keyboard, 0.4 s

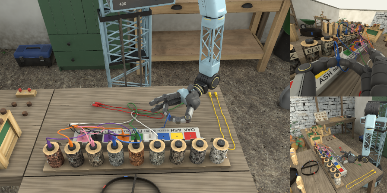R 96 836 749, -71 24 -66, -70 -9 71, 3, tips 0 -16 157, 30 95 176, 0 11 160, -30 94 176. Camera 1751, -1 69 73, 100 1 0

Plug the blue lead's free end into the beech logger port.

> a21 f23 s42 k6 j1 x3
